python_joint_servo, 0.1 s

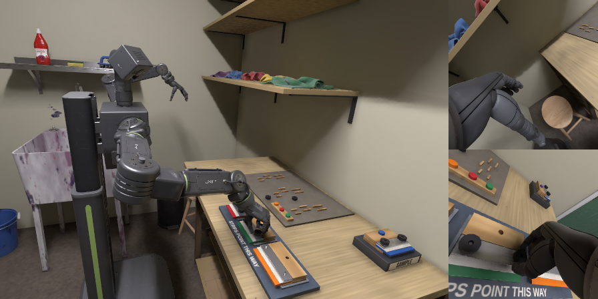R joints 105 99 -120 113 50 -52 58, 425 -499 58, 1 0 -100, 89 -46 1, 16, tips 11 20 104, 13 60 105, 5 38 58, -8 35 52, -18 34 47. L joints 38 119 -15 109 115 -69 10, 378 448 373, 0 0 -100, -100 0 0, 81, tips 13 10 103, 18 -89 104, 3 -90 105, -11 -90 102, -24 -88 86. Torso joints 666. Base. Camera 27 -1065 559, 39 87 -31, 92 -39 6
right.servo_j([1.830, 1.723, -2.102, 1.981, 0.864, -0.911, 1.015])
right.gripper.move(0.016)
right.move_thumb(0.011, 0.020, 0.104)
right.move_index(0.013, 0.060, 0.105)
right.move_middle(0.005, 0.038, 0.058)
right.move_ring(-0.008, 0.035, 0.052)
right.move_little(-0.018, 0.034, 0.047)
left.servo_j([0.668, 2.076, -0.264, 1.896, 2.005, -1.213, 0.172])
left.gripper.move(0.081)
left.move_thumb(0.013, 0.010, 0.103)
left.move_index(0.018, -0.089, 0.104)
left.move_middle(0.003, -0.090, 0.105)
left.move_ring(-0.011, -0.090, 0.102)
left.move_little(-0.024, -0.088, 0.086)
torso.move(0.666)
base.move(0.000, 0.000, 0.000)

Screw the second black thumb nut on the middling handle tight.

right.servo_j([1.829, 1.722, -2.104, 1.980, 0.863, -0.909, 1.017])
right.gripper.move(0.009)
right.move_thumb(-0.003, 0.026, 0.104)
right.move_index(0.027, 0.054, 0.105)
right.move_little(-0.018, 0.034, 0.048)
